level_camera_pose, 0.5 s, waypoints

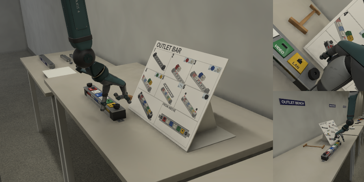R -103 435 1127, 0 100 0, 85 0 52, 70, tips 15 -11 123, 16 104 124, 6 43 76. Base. Camera 1343, -2 32 95, 100 6 0
R474609532500600500585500552070t500500500i500500500m500500500 B500500500

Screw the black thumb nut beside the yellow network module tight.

R474609532522596485560499580046t500518501i500486502m501500499
